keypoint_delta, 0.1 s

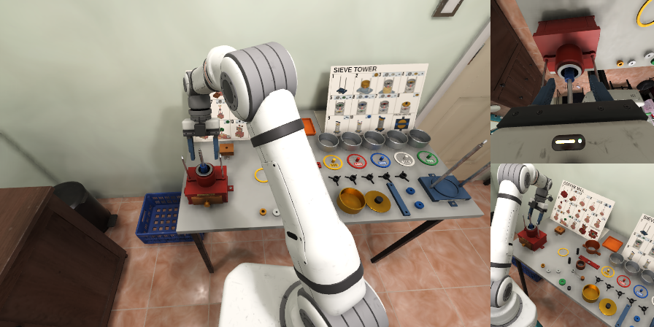R -134 558 487, 2 88 -48, 100 0 5, 66. Base. Camera 731, 0 78 63, 100 0 0

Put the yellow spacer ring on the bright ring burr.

R524486522486500500514501501 B500500500
